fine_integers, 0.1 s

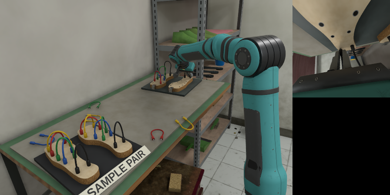R 610 -536 65, 0 -69 -72, 100 0 0, 10. Camera 47 670 490, 56 -73 -39, -81 -58 -6
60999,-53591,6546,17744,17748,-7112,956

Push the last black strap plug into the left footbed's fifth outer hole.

61023,-53972,4939,17923,17962,-6943,0
